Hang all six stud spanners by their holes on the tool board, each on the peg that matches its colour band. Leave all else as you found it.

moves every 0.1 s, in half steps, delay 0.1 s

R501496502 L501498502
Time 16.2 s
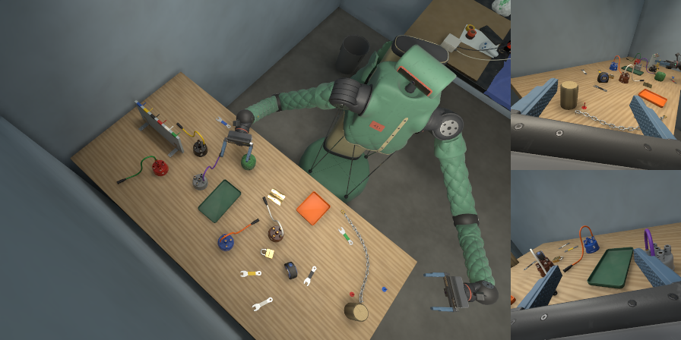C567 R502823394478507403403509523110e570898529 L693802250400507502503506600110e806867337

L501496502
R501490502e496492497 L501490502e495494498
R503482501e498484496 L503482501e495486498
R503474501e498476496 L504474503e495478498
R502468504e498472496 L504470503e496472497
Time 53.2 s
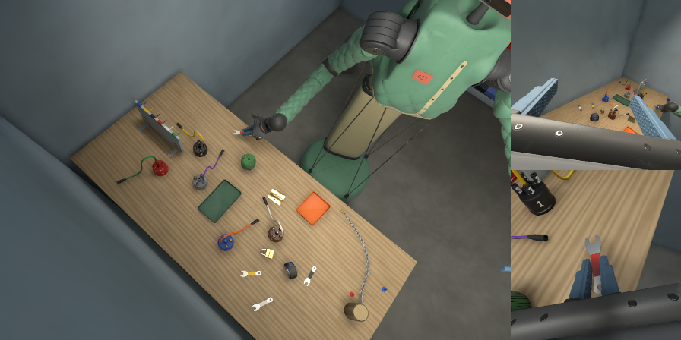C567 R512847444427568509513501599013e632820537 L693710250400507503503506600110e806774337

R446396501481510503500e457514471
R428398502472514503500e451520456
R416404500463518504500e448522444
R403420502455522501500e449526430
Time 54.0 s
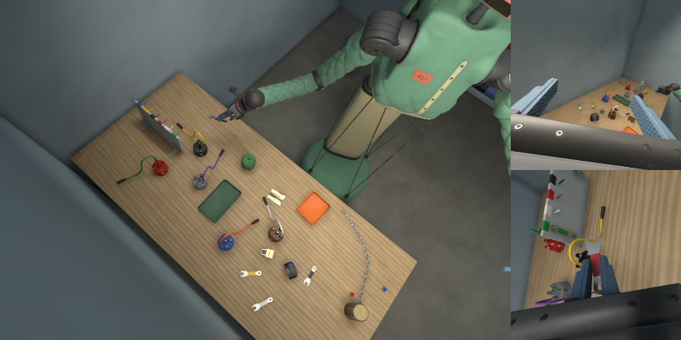C567 R479814444427568493537548579013e614826518 L693710250400507502503506600110e806774337

R402486500440530489500e450520386
R410490501441532484500e446512386
R412492501441534479500e438506384
R419492505444534476500e434498388
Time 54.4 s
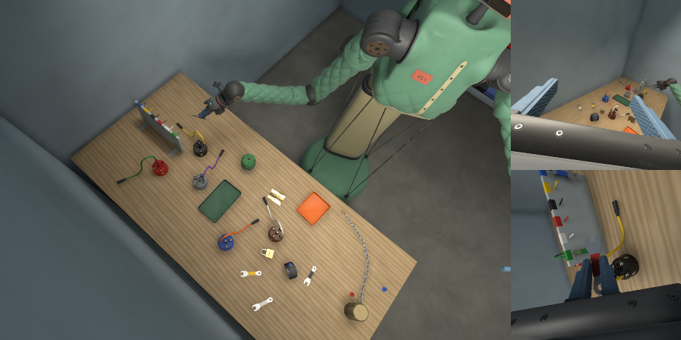C567 R459812443431569479557570543013e604830497 L693710250400507502503506600110e806774337

R421494506444534471500e428490386
R428496509449534468500e426482395
R433498511452536465500
R437500518453538464500
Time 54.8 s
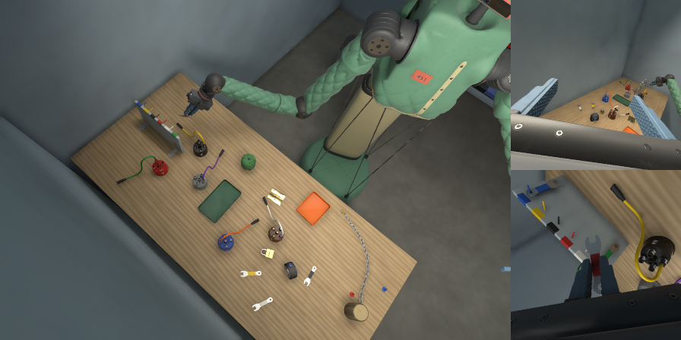C567 R443811445439572468577564500013e590829475 L693710250400507502503506600110e806774337

R440502523454540461500
R447508528458540459500e424458425
R452516528461540457500e427456430
R462530522465538460500e441460441
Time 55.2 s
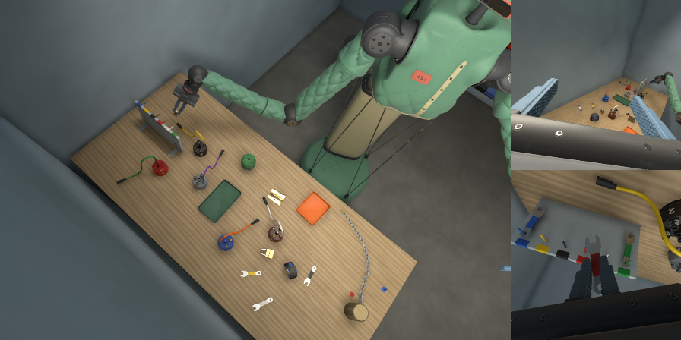C567 R431813449450576459585534460013e574821459 L693710250400507502503506600110e806774337

R472546515471536463500e456468451
R481554503478528471500e475478461
R488558495484520479500e488486473
R492550493493510490500e496494484
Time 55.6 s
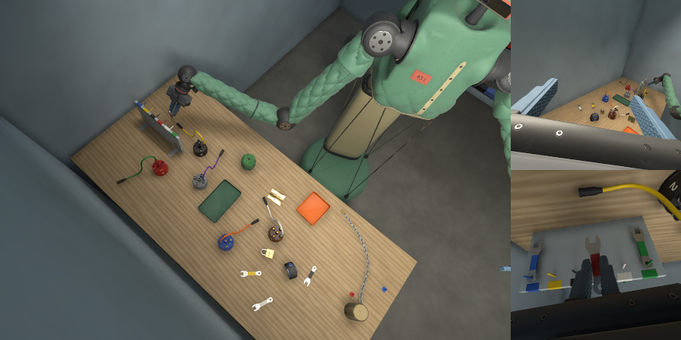C567 R425824451459579453578503437013e565815449 L693710250400507502503506600110e806774337

R495538496498504496500
R498520496
hold
hold
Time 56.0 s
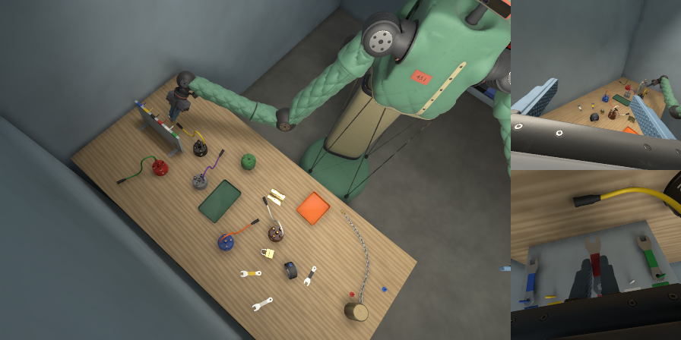C567 R423831450460579453576499435013e564814447 L693710250400507503503506600110e806774337

hold
hold
hold
R505494502
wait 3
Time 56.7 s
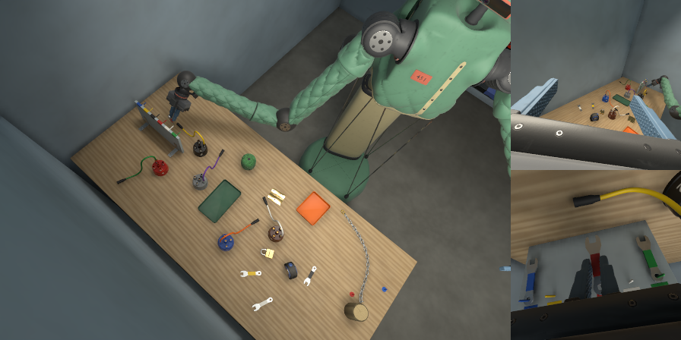C567 R424831450460579453576500435013e565814447 L693710250400507503503506600110e806774337

R496498493
R488502486
R486502482
R487500484
R487498484
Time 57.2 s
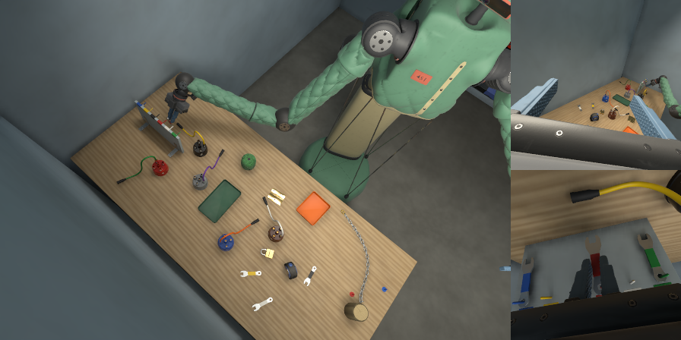C567 R421832447460579453576500435013e563813447 L693710250400507503503506600110e806774337

R487498484
R488498486
R492500489
hold
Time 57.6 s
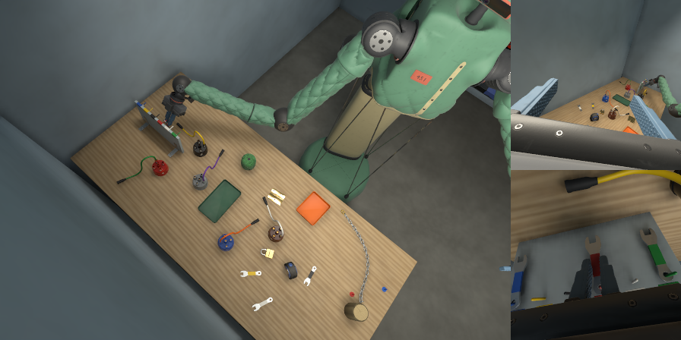C567 R418833444460579453576500435013e561812446 L693710250400507503503506600110e806774337

hold
R503496501
hold
R503496501500500500520
hold
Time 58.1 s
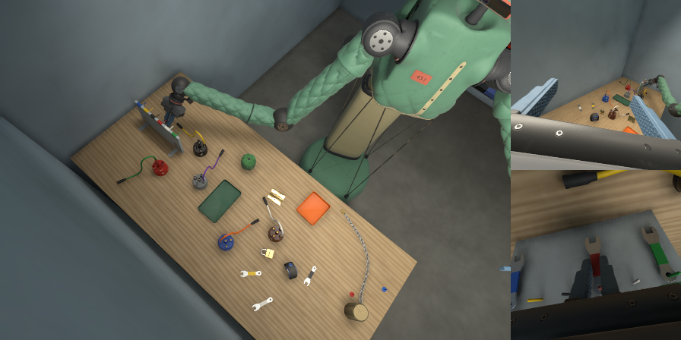C567 R418833443460579453576500435013e561812446 L693710250400507503503506600110e807774337

hold
hold
R504494503
R513482511
